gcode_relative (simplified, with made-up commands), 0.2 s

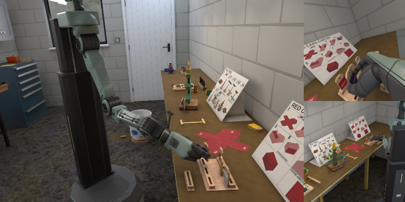R 855 65 81, 39 75 -53, 89 -46 1, 21, tips 20 29 149, 20 84 150, 8 53 76, -13 50 68. Base. Camera 1334 -640 601, -71 63 -32, 68 73 -6

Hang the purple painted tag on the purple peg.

G91 G1 X0.0 Y0.0 Z0.0 A0.0 B0.0 C0.0 S5.9
M100 (middle) 0.0 0.7 -1.0
